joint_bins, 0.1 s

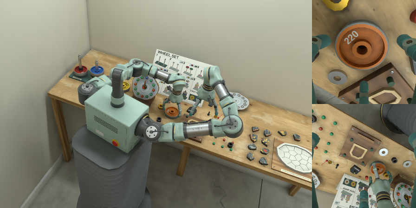R joints 136 63 -103 117 -108 134 87, 355 -327 312, 0 0 -100, -17 99 0, 142, tips 0 -82 147, 71 41 147, -71 41 147. L joints 89 -4 -96 74 -121 101 49, 495 -105 52, 0 0 -100, 100 4 0, 113, tips 0 64 147, 56 -32 147, -56 -32 147. Torso joints 363. Base. Camera -772 -624 1409, 64 33 -70, 54 -84 10

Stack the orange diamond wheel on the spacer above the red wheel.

128 128 128 128 128 128 128 255 128 128 128 128 128 128 128 128 128 127 129 128 129 127 128 129 204 128 128 128 128 128 128 128 128 128 128 128 128 128
